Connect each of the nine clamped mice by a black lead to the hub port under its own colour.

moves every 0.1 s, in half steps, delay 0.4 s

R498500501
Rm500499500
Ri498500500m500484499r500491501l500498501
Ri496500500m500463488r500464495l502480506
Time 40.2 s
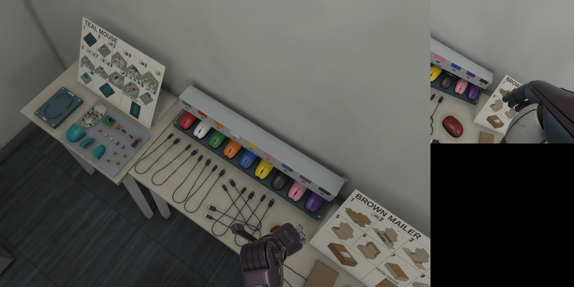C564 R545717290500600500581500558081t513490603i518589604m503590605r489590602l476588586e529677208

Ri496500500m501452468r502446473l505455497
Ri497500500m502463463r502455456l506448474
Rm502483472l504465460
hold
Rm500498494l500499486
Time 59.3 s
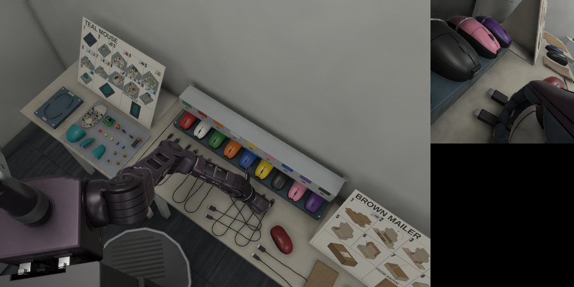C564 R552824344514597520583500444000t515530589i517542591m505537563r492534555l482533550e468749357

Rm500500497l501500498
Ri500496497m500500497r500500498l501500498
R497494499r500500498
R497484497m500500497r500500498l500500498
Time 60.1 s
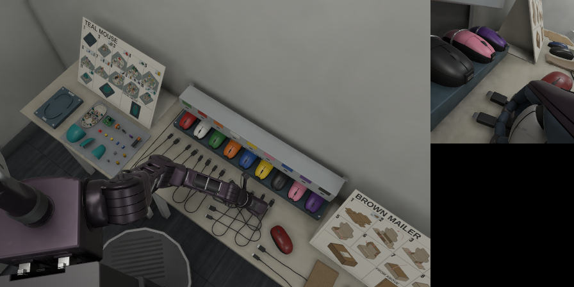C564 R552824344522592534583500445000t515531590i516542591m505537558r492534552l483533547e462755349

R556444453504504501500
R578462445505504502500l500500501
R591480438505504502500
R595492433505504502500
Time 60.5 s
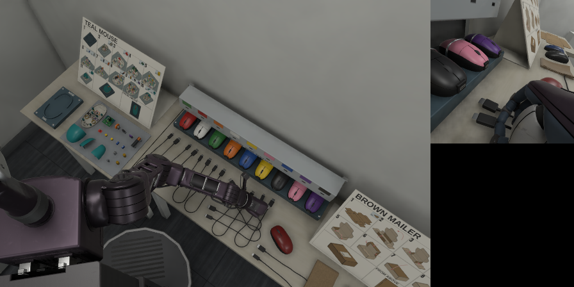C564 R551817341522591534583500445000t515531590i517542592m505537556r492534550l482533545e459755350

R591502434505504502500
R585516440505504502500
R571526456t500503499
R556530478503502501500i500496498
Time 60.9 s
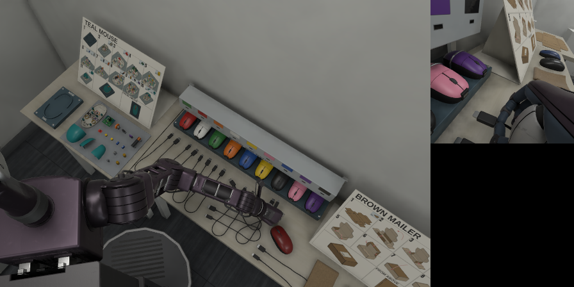C564 R564809332522591536582503443000t515531590i517542592m505537557r492534550l482534546e471756345

R539524503t500504499m500500499l500500499
R526514520t500504498i501495497r500501499
R514506523m500501498
Rt500503499i501496498
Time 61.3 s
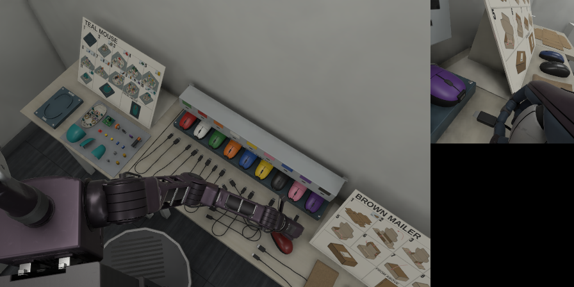C564 R581812321521590538580506441000t515531590i517542592m505537557r492534550l482534546e489755333

R499498504i499497498m500500501
Rr500500501l501500501
hold
R498498501
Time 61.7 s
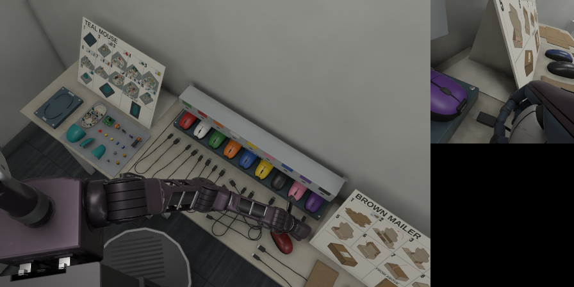C564 R587816323521590539580507441000t515531590i518542592m505537556r492535550l482534545e496752330

R499498503502500499500
R504498505515494499500
R507498508525490500500
R508496506523490500500
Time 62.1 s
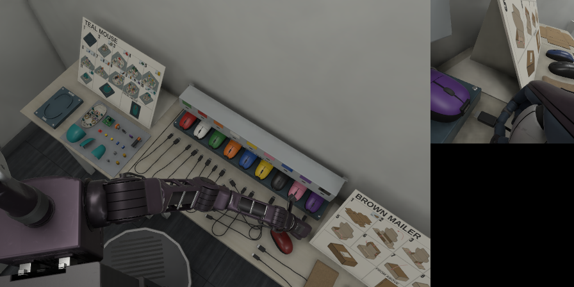C564 R587816323521590539580507441000t515531590i516542592m506537556r492535550l482534545e496752330

R504498505513496500500m500500501
R502498506
R501498508
R503498508
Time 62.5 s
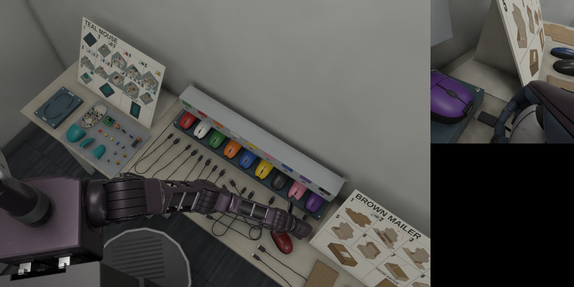C564 R588815324520586546582511444000t515531590i516542592m506537556r492535550l482534546e497752327

R502498506
hold
hold
hold
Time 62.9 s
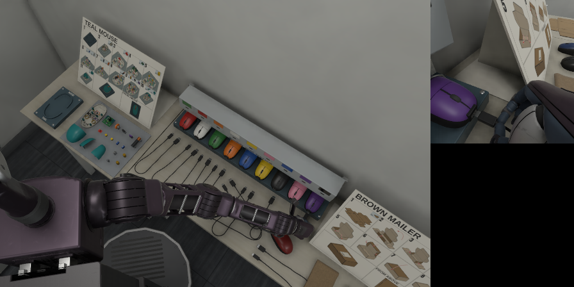C564 R589815326519584551583514446000t515531590i516542592m506537557r492535550l482534546e499752325

R500500506509498495500t500504498i501496497m500500499
R501500508517498488500i501495497r499500499l500500499
R499502509522500484500m500500498
R500500511522502484500r500500498
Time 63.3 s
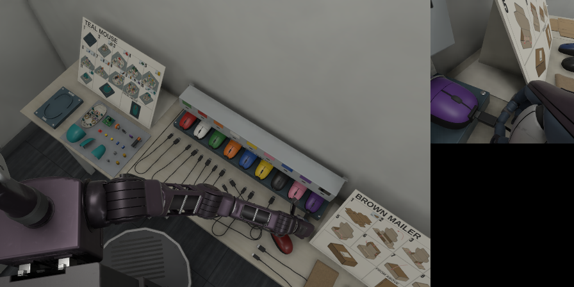C564 R590815326519584551583514446000t515531590i516542592m506537557r492535550l482534546e499751325

R501502515521504486500m500501498l500501499
R503500516519506487500
R506500517514506493500t500504499
R504500518509504495500
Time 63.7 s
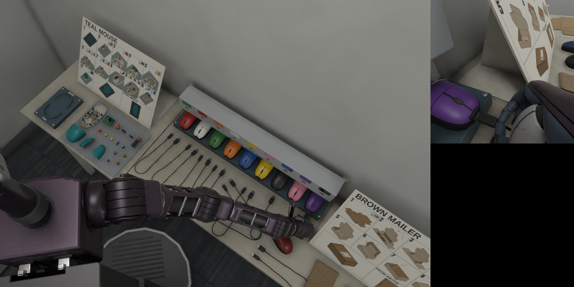C564 R590815326523578558584514448000t515531590i516542591m506537556r491535550l482534545e498753322

R506500517504502499500
R507498519
hold
hold
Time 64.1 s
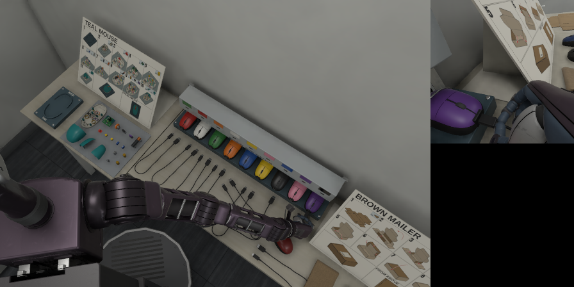C564 R591815328531568566583514446000t515531590i516542591m506538554r492535549l482535544e497754320

hold
R503498508t500503500i501497499
R498498501t499497501i499505501m500500502r500500502l500500501
R498498501t499491502i498513501m500499506r500499503l501498503
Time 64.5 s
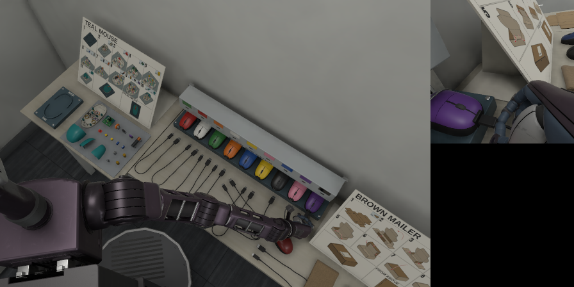C564 R591815328532567567583514446000t515531589i516542591m506538554r492535549l482535544e497754319

R498498501t499490501i498515501m500500505r500498504l501498505e503498508
R497494497t500489501i498516501r500498504e500498511
R493486492t500495500m500500504l500500503e492502513
R488472489i500502500
R480462492498500501500i500499500r500500501
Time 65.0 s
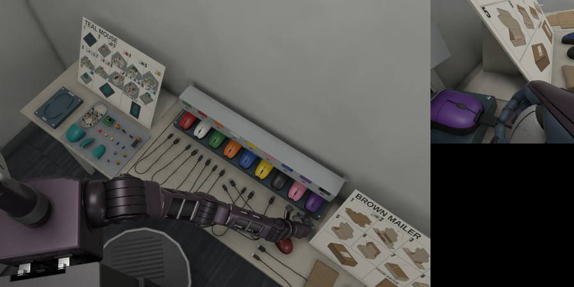C564 R591815328532567567583514446002t514527590i516548590m506537558r492535551l482534546e497755320

R460462508488500502500
R436474529477498506500r500501501
R415486549467496507500
R404494559461496509500
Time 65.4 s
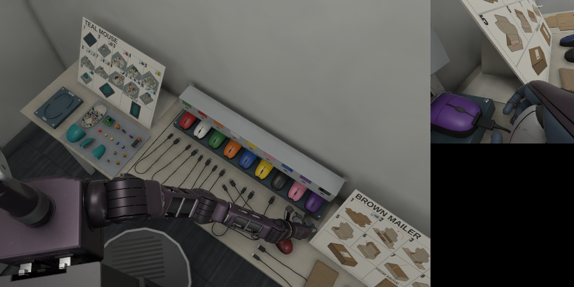C564 R590812326532567567583514446015t514520591i514560591m506537562r492533554l482533550e495755322

R402504560461496509500
R410512557461496509500
R430526548468496507500
R454538537479498505500
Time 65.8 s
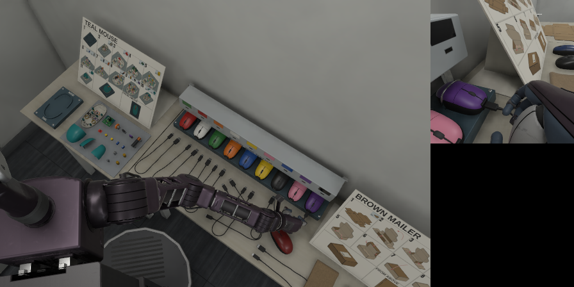C564 R578808331528578556583509445015t514520591i514559591m506537563r492534555l482533550e484757334

R481542524
R496536514496500501500
R502522506
hold
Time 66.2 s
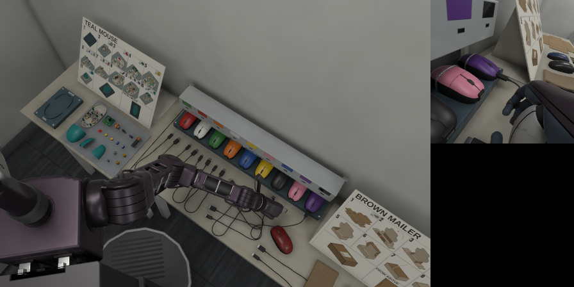C564 R562811340523590537584500446015t514520591i514558591m506537563r492534555l482533550e469754349

hold
R497498499
hold
R501506502
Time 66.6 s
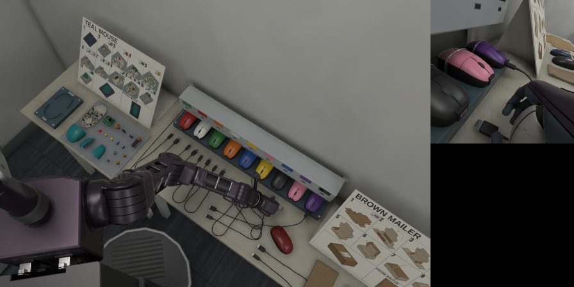C564 R561818343522591534584500446015t514520591i514558591m506537563r492534555l482533550e469754350

R502520506
R503530508
R502532506
R501522502
R498512501
hold
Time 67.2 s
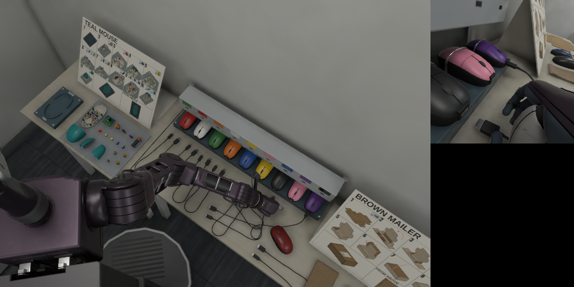C564 R561819344522591534584500446015t514520591i514558591m506537563r492534555l482533550e470754350

hold
Rt499500500
Rt499505500i500495500
Rt500505500
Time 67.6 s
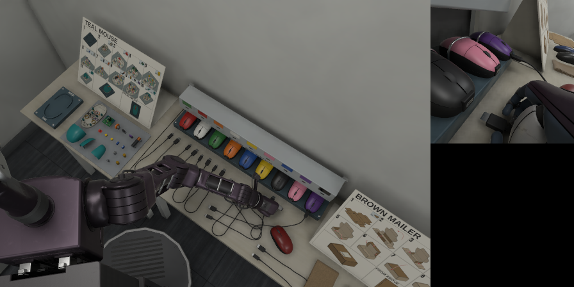C564 R562824344522591534584500446015t515520590i514558591m506537563r492534555l482533550e472754348

hold
Ri501496500
Ri500496501
Rt499502501i500496501
Rt499500500i500499500
